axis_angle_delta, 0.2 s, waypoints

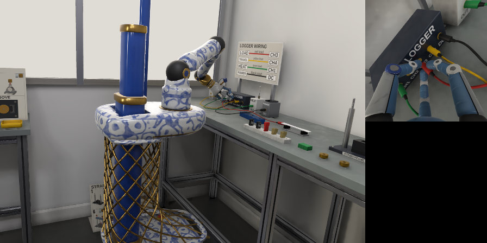R 592 304 897, 75 -36 -56, -65 -21 -73, 13, tips 0 -19 146, 12 2 144, -13 1 145. Base. Camera -555 -1274 1190, 45 86 -23, 89 -44 7

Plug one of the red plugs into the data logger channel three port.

position: 0.4 0.0 -0.1; rotation: -0.15 -0.62 0.77 0.1; gripper: 0.0; thumb: 0.0 0.0 0.0; index: -1.3 -0.2 -0.6; middle: 1.5 -0.1 -0.7
base: 0.0 0.0 0.0
